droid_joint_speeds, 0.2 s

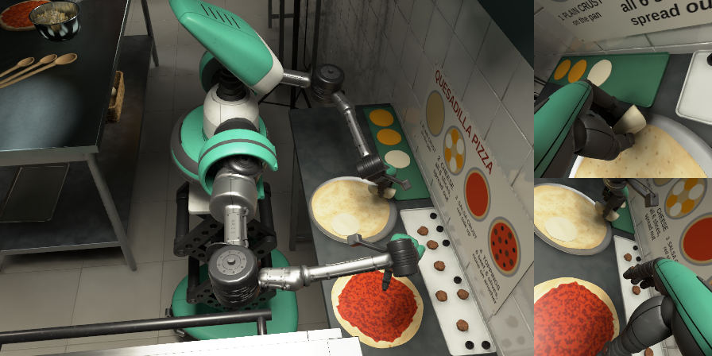R joints 76 100 -67 104 126 -72 -59, 380 -416 176, 2 2 -100, 51 86 2, 96, tips 15 -12 123, 21 106 124, 4 106 125, -13 107 122, -28 104 102. L joints 86 -4 -95 79 53 -109 128, 464 -82 54, 2 1 -100, -67 -74 -2, 4, tips 15 -38 125, 21 -56 125, 4 -56 125, -10 -40 63, -21 -39 57. Torso joints 305. Base. Camera 32 -1015 1162, 6 68 -73, 100 -9 -1

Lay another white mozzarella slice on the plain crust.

[0.00, -0.01, 0.00, -0.01, 0.00, 0.00, 0.00, 0.00, 0.000, 0.000, 0.000, 0.000, 0.000, 0.000, 0.000, 0.000, 0.000, 0.000, 0.000, 0.000, 0.000, 0.000, 0.000, -0.17, -0.18, -0.07, -0.01, -0.07, -0.05, 0.20, 0.97, 0.000, 0.000, 0.000, 0.000, 0.000, 0.000, 0.000, 0.000, 0.000, 0.000, 0.000, 0.000, 0.000, 0.000, 0.000, 0.000, 0.000, 0.000, 0.00]
